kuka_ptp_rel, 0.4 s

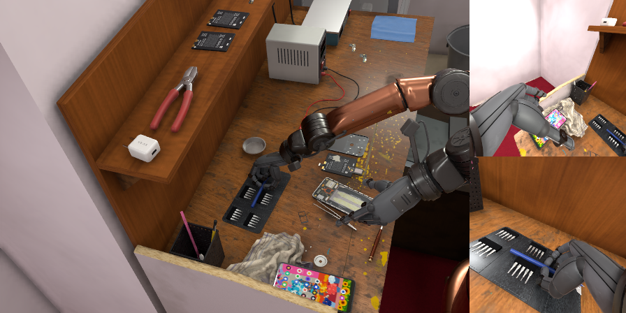R joints -6 87 15 34 134 -21 -131, 735 59 0, 11 46 -88, 99 -16 4, 0, tips 15 30 89, 16 46 90, 5 37 59, -9 34 52. L joints -25 5 -18 132 74 -40 0, 479 228 253, 71 -27 -65, -28 -96 8, 61, tips 13 11 103, 13 -89 104, 5 -37 62, -8 -34 56. Torso joints 10. Camera 410 752 962, 33 -59 -73, -93 -35 -13

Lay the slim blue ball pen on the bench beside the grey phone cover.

R: PTP_REL {A1 -0.24, A2 -2.14, A3 0.02, A4 1.77, A5 -0.34, A6 -0.63, A7 0.82}
R: SET_thumb({thumb_x -0.7, thumb_y 0.4, thumb_z 1.1})
R: SET_middle({middle_x 0.1, middle_y 0.0, middle_z -2.5})
R: SET_ring({ring_x 0.0, ring_y 1.1, ring_z -2.5})
L: PTP_REL {A1 -0.01, A2 -0.05, A3 0.01, A4 0.05, A5 -0.01, A6 -0.03, A7 0.01}
L: GRIP(61.3)
